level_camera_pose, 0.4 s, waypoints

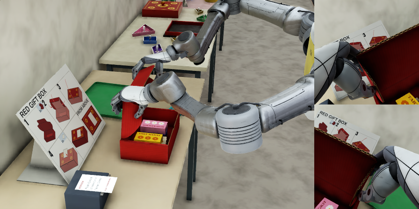R -52 698 1518, -33 91 -24, -94 -32 11, 47, tips 13 19 134, 24 83 135, 7 82 135, -11 83 131. L -100 697 1286, -21 91 36, 91 32 -27, 47, tips 13 -19 134, 25 -82 135, 6 -82 135, -11 -82 131. Base. Camera 895, 0 46 89, 100 0 0
R487674630467591476406468511047t500500500i500500500m500500500r500500500 L475674571479591536591532473047t500500500i500500500m500500500r500500500 B500500500

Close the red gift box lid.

R498684627447582480415448509044t500502500i500498500 L486684570459582540581553475044t500497500i501501501
